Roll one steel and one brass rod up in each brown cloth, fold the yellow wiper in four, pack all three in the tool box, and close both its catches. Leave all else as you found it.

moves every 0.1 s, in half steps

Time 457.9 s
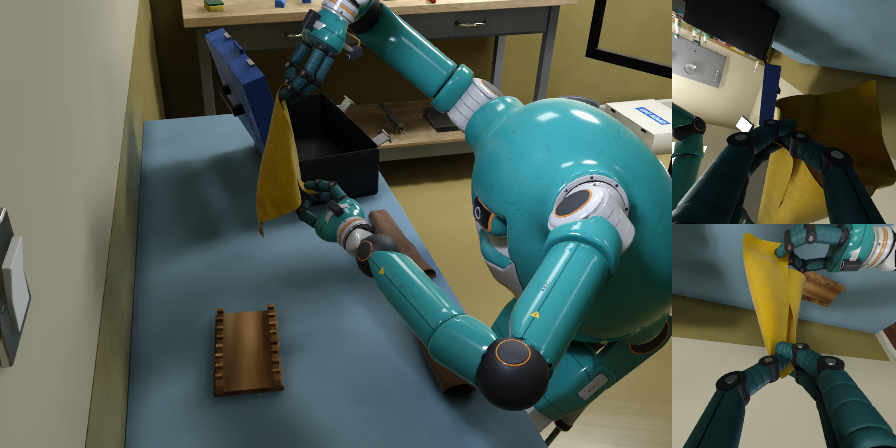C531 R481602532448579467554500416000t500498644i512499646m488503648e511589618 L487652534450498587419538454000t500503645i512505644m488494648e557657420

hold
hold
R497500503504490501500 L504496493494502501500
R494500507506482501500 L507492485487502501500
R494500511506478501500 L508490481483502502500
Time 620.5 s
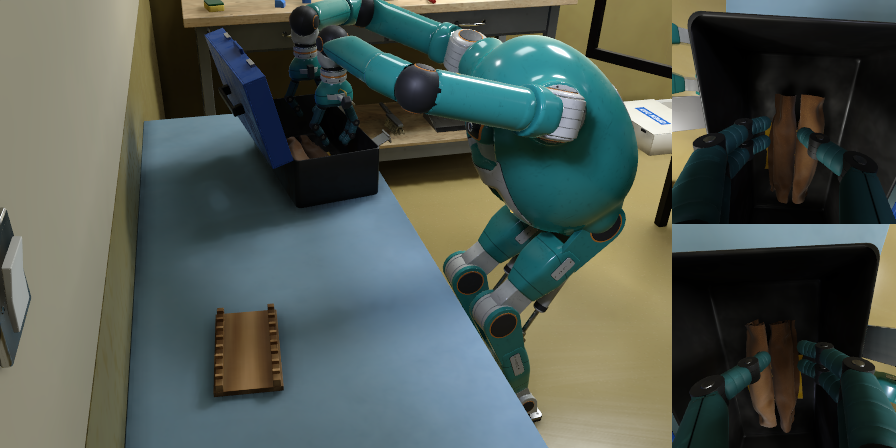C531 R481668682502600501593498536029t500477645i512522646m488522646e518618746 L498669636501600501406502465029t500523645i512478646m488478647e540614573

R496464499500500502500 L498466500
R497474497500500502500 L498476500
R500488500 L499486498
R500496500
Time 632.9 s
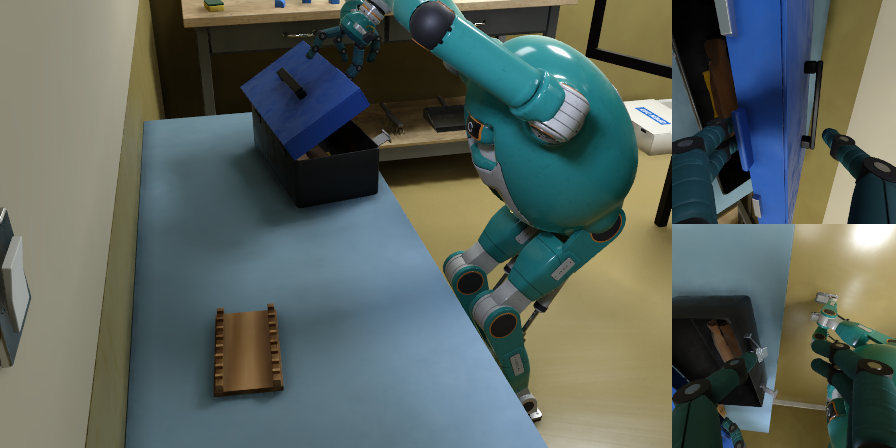C531 R515644721505594465592509537060t500461645i512538646m488538646e568615782 L494633660435574482429433480085t500551646i512449647m488449646e548591597

L521528507
L519528507500496502500
L519530507499496504500
L517530506499496504500
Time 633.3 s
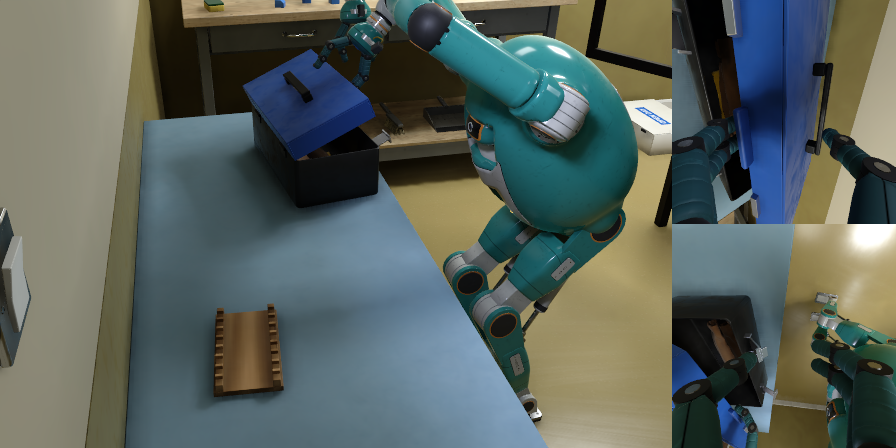C531 R515644721505594465592509537060t500461645i512538646m488538646e568615782 L499639662434572480431431478085t500551646i512449647m488449646e547592599

L516528504i500503499
L514528503498498501500
L512526503498498501500
L509524504500498502500
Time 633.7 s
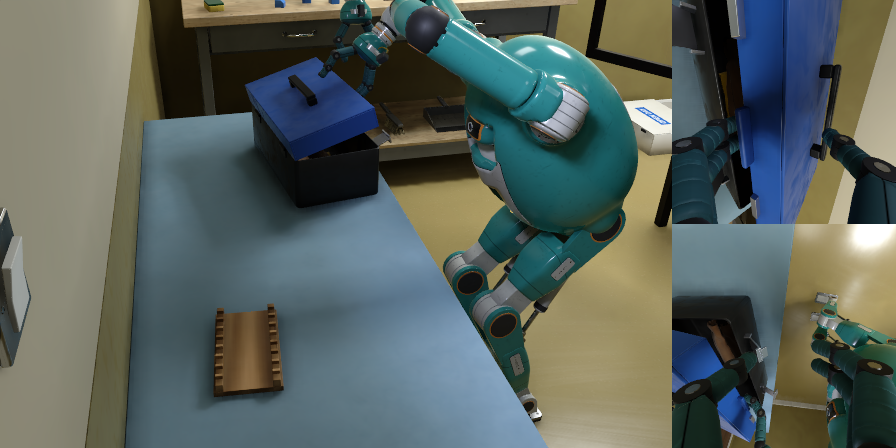C531 R515644721505594465592509537060t500461645i512538646m488538646e568615782 L501645662433571478433429478085t500552646i512450646m488449646e546594601

L508520502500498502500
L506516501
L505514503
L505512503500500502500i500501500
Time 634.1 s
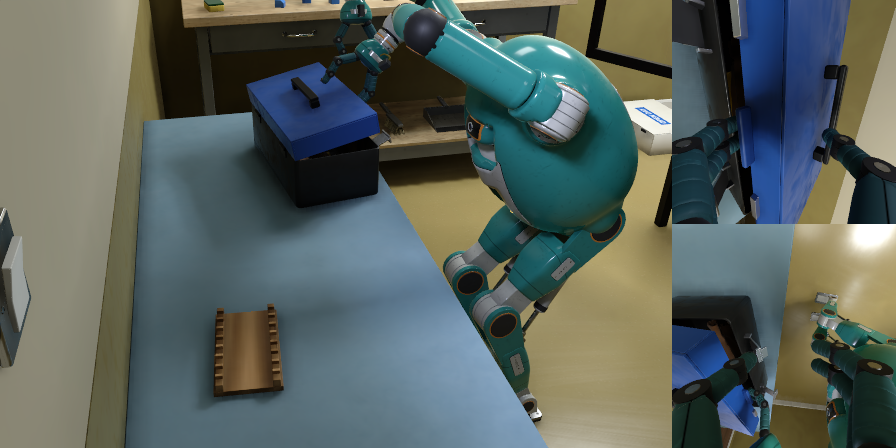C531 R515644721505594465592509537060t500461645i512538646m488538646e568615782 L502649663432570477434428478085t500552646i512450646m488449646e545595602

L504508501
hold
L502500500
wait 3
L500500500i500501501
L500502500
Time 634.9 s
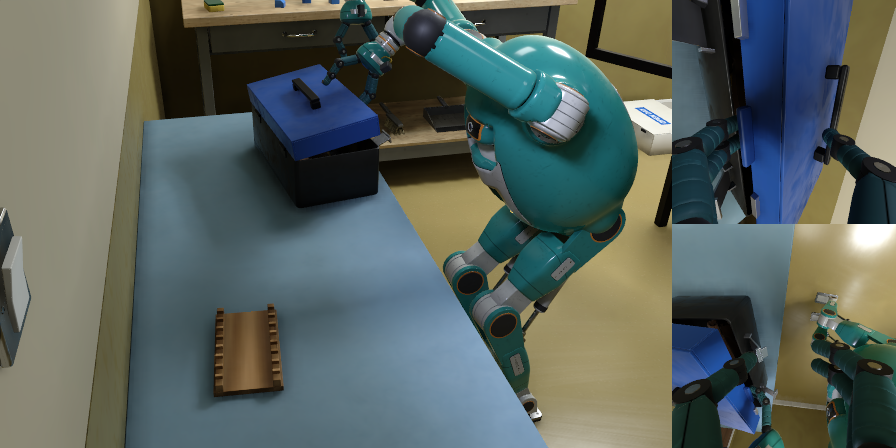C531 R515644721505594465592509537060t500461645i512538646m488538646e568615782 L503650663431569477435428478085t500552646i512449646m488449646e545596602

L502506500
L502510500
L502512500500498502500
L502514500
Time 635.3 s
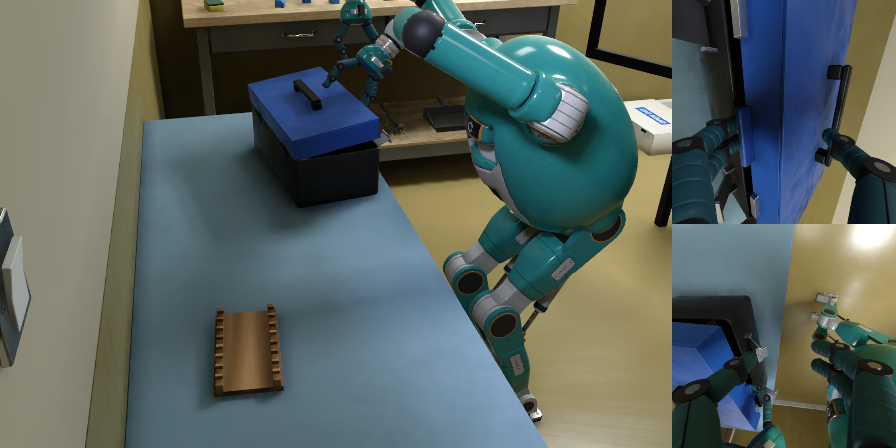C531 R515644721505594465592509537060t500461645i512538646m488538646e568615782 L503652663431569477435427478086t500552646i512449647m488449646e545597603

L502518500500500502500i500503500
L504518501
L504518501500500502500m500502501
L502518500
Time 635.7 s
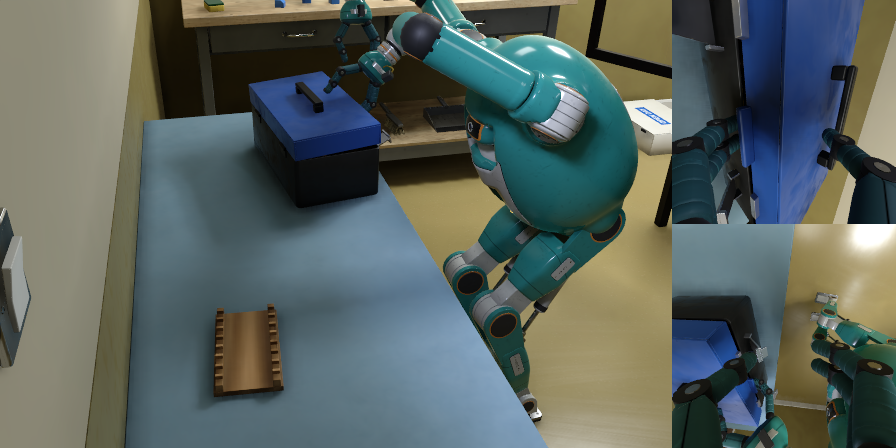C531 R515644721505594465592509537060t500461645i512538646m488538646e568615782 L504656663430567476436426478085t500551646i512449647m488449647e544599604

L502518500500500502500
L504516501m500502500
L505512503
L509510504i500500499
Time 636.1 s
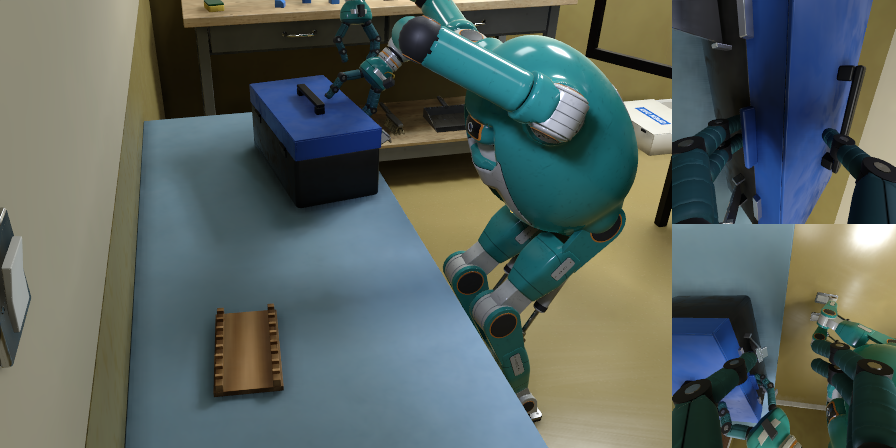C531 R515644721505594465592509537060t500461645i512538646m488538646e568615782 L504659664429567476437425478084t500551646i512451647m488450647e543600605

L513506505i500499500m500499500
L515504506i500498500
L515500506
L515500506
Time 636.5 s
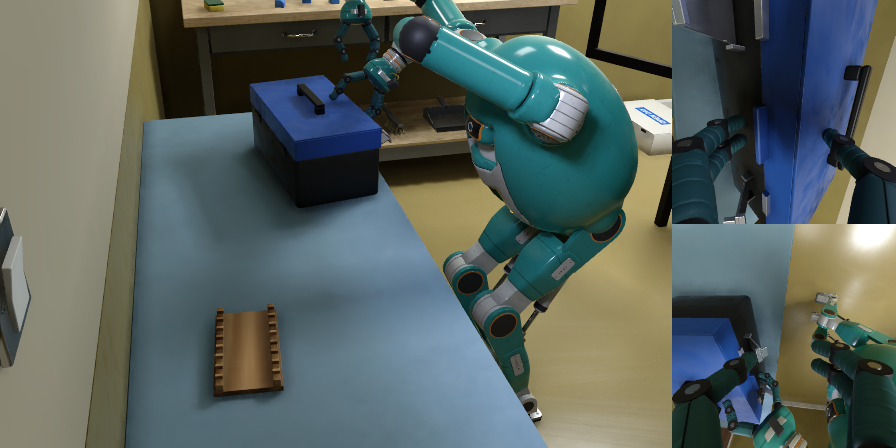C531 R515644721505594465592509537060t500461645i512538646m488538646e568615782 L507660665429567476437426478085t500552646i512450647m488450647e543600607

L511500505
L505500503e505492505
hold
L502500500
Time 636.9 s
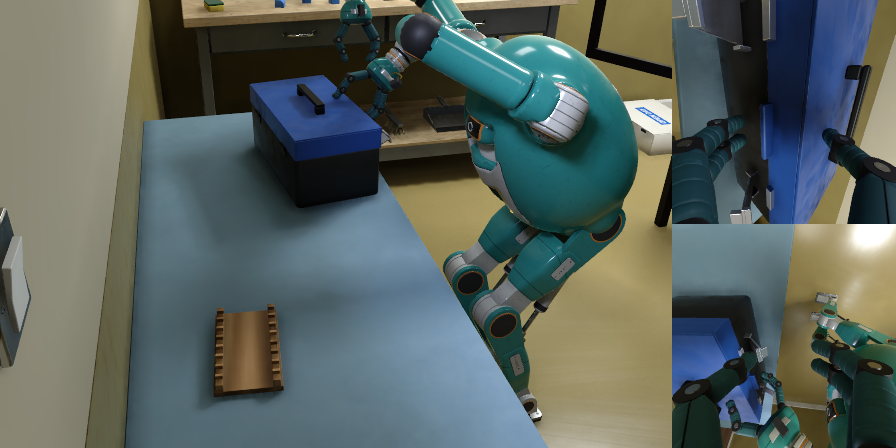C531 R515644721505594465592509537060t500461645i512538646m488538646e568615782 L509660665429567476437425478085t500552646i512450647m488450647e544599608

hold
hold
L502500499t500504500i500495500m500495500
L505500495t500513500i500487500m500487500
L510498494t500520499i500483500m500479499
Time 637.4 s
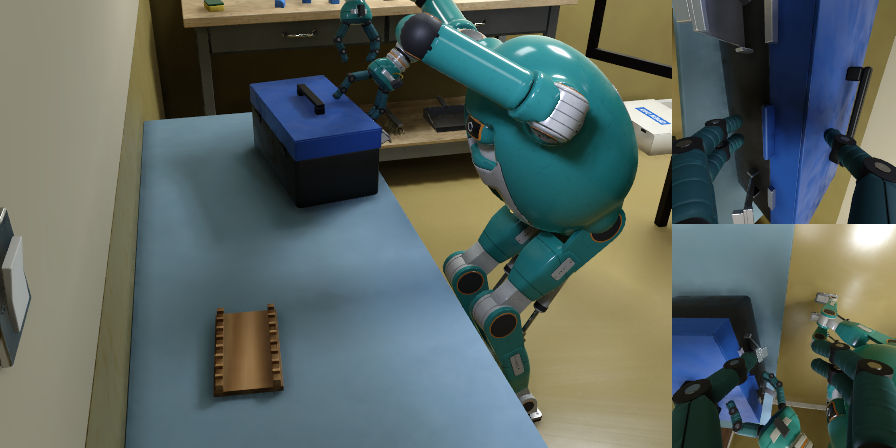C531 R515644721505594465592509537060t500461645i512538646m488538646e568615782 L510660665429567476437426478094t500556646i512445647m488445647e544599607

L514498493500498498500t500515501i500482500m500484500
L519500490t500508500m500489499
L521500489500498498500t500505500
L526498486501496496500
